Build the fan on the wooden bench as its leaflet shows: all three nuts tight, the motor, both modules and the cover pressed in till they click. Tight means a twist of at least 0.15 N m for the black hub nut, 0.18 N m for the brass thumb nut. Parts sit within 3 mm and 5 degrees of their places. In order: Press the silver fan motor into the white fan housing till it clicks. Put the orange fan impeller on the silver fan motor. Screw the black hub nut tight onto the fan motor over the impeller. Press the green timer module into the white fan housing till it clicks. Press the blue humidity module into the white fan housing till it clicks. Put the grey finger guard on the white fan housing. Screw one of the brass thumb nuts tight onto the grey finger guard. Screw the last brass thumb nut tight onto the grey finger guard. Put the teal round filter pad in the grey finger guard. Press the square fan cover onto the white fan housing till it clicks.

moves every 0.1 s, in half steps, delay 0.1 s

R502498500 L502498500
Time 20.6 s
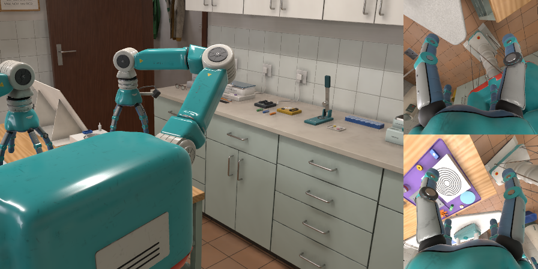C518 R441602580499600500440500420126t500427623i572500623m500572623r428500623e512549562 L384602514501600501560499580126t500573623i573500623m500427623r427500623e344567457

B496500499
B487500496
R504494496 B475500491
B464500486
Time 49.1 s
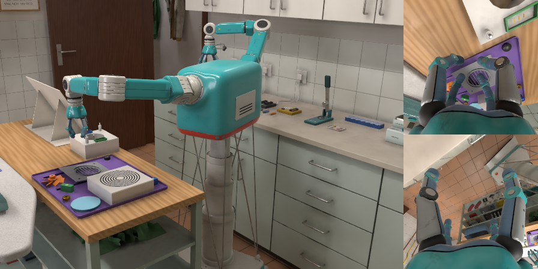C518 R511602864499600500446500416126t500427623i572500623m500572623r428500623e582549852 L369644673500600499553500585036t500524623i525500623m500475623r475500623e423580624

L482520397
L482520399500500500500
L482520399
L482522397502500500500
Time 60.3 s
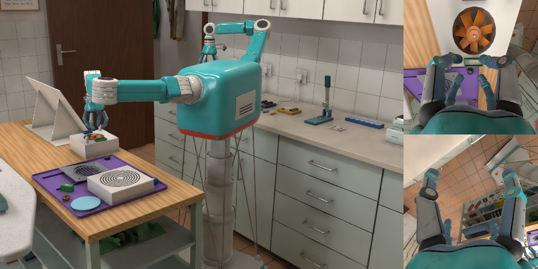C518 R511602864499600500446500416126t500427623i572500623m500572623r428500623e582549852 L386642701500600501499499600045t500529623i528500623m500471623r471500623e413584634

L534498443500434498500
L534506443500436498500
L530514446498436500500
L528522450498436500500
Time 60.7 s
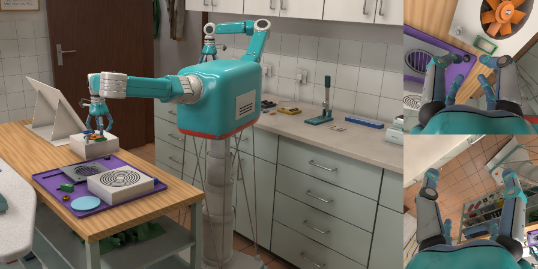C518 R511602864499600500446500416126t500427623i572500623m500572623r428500623e582549852 L393644688500600501451499587045t500529623i528500623m500471623r471500623e423577624

L519532464500442500500
L509538483500448500500
L504532496500462498500
L502520500500478500500
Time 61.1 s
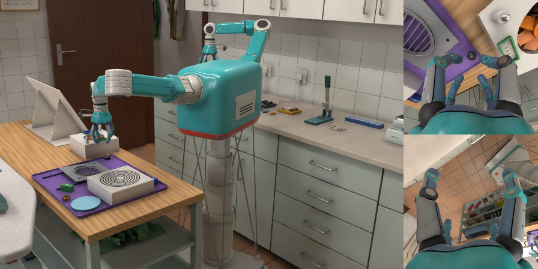C518 R511602864499600500446500416126t500427623i572500623m500572623r428500623e583549852 L395652684500600501422500563045t500529623i528500623m500471623r471500623e426577622

L502510500500488500500
L500502500500494500500
hold
L500498500
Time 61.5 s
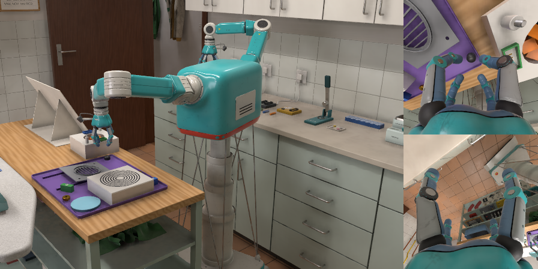C518 R511602864499600500446500416126t500427623i572500623m500572623r428500623e583549852 L395653684500600501418500558045t500529623i528500623m500471623r471500623e426578622

hold
hold
hold
hold
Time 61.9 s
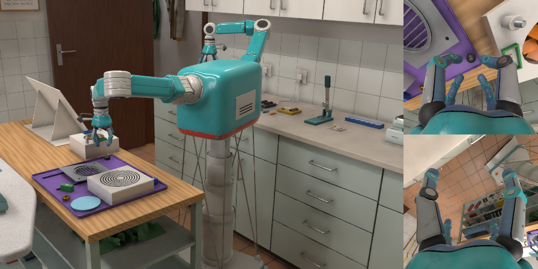C518 R511602864499600500446500416126t500427623i572500623m500572623r428500623e583549852 L395654684500600501419500558045t500529623i528500623m500471623r471500623e426578622

hold
hold
hold
L506512500
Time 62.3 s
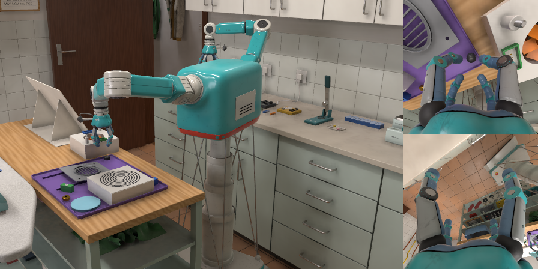C518 R511602864499600500446500416126t500427623i572500623m500572623r428500623e583549852 L395654684500600501419500558045t500529623i528500623m500471623r471500623e426578622

L510532499
L508548499
L502556500
L500552500
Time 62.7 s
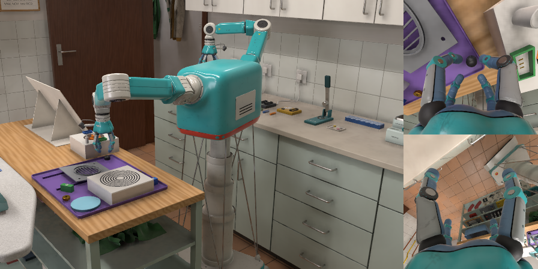C518 R511602864499600500446500416126t500427623i572500623m500572623r428500623e583549852 L397664684500600501419500558045t500529623i528500623m500471623r471500623e423582623

L502540500
L502524500
L500510500
hold
